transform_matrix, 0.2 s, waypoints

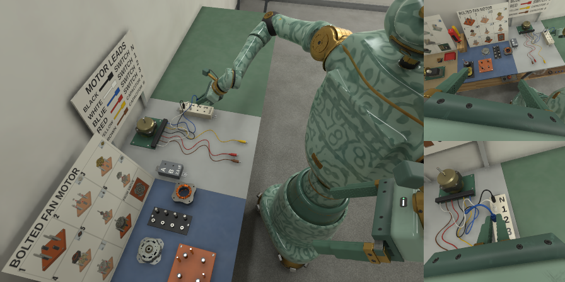R 453 -462 100, 59 -35 -73, -50 -86 0, 10. L 392 245 479, 55 -40 -73, -75 -62 -22, 110. Base. Camera 614 317 883, -15 -57 -81, -96 29 -2
right matrix: 0.629 -0.503 0.592 0.453 -0.364 -0.864 -0.347 -0.462 0.687 0.003 -0.727 0.100; gripper: 0.010
left matrix: 0.368 -0.749 0.552 0.392 -0.670 -0.624 -0.401 0.245 0.645 -0.223 -0.731 0.479; gripper: 0.110
base: 0.000 0.000 0.000

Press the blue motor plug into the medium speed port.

right matrix: 0.591 -0.498 0.635 0.456 -0.333 -0.867 -0.370 -0.465 0.735 0.007 -0.678 0.096; gripper: 0.000
left matrix: 0.368 -0.749 0.552 0.392 -0.670 -0.625 -0.401 0.245 0.645 -0.223 -0.731 0.479
